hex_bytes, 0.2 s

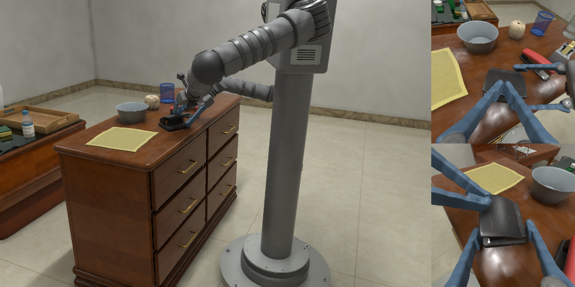R -141 534 1579, -71 60 -37, -57 -17 81, 99. L -156 483 1524, -44 65 62, 82 0 58, 0. Camera 956, 1 38 92, 100 -2 0

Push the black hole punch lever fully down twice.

80080080080080080048479B7F683C800800800FFF
